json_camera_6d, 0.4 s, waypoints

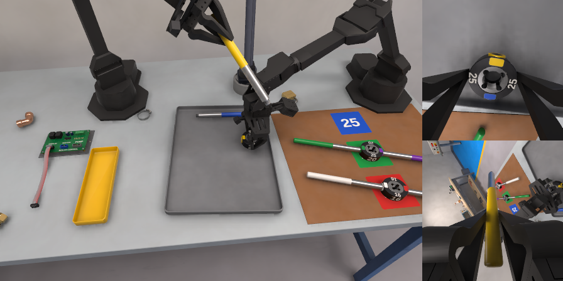R 29 -197 520, 81 52 26, -41 19 89, 15. L 125 -5 841, 1 67 74, -9 -74 67, 66. Camera 647, -2 -66 -75
{"right": {"position": [0.029, -0.197, 0.520], "rotation": [-0.414, 0.830, -0.374, -0.414, 0.195, 0.889], "gripper": 0.015}, "left": {"position": [0.125, -0.005, 0.841], "rotation": [-0.995, 0.078, -0.054, -0.095, -0.739, 0.667], "gripper": 0.066}}

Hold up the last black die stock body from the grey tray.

{"right": {"position": [0.029, -0.197, 0.520], "rotation": [-0.413, 0.830, -0.374, -0.415, 0.194, 0.889], "gripper": 0.005}, "left": {"position": [0.125, -0.005, 0.841], "rotation": [-0.995, 0.079, -0.054, -0.095, -0.740, 0.666], "gripper": 0.049}}
